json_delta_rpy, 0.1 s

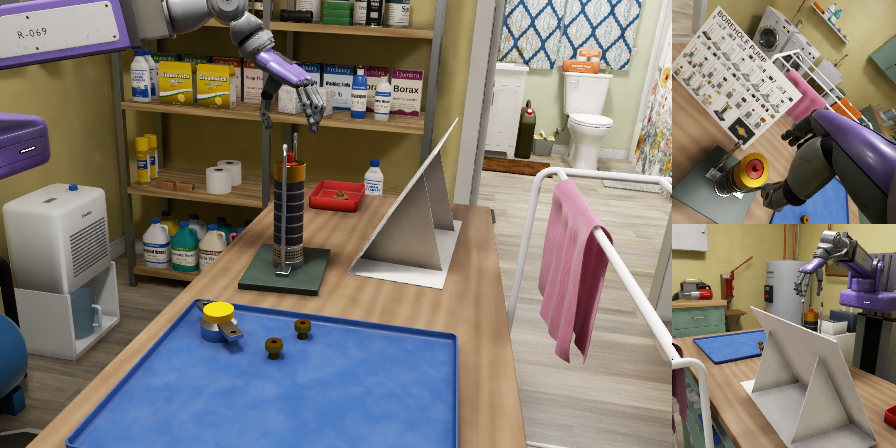R 628 208 300, 0 0 -100, 99 10 0, 68, tips 15 6 122, 21 89 123, 4 89 123, -12 90 119, -28 90 104. Base. Camera 908 -838 503, -17 92 -34, 98 19 5

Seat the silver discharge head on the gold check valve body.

{"arm": {"position": {"x": 2.8, "y": -20.2, "z": 0.8}, "rotation": {"roll": 0.0, "pitch": 0.0, "yaw": 2.1}, "grip": 0.77}}
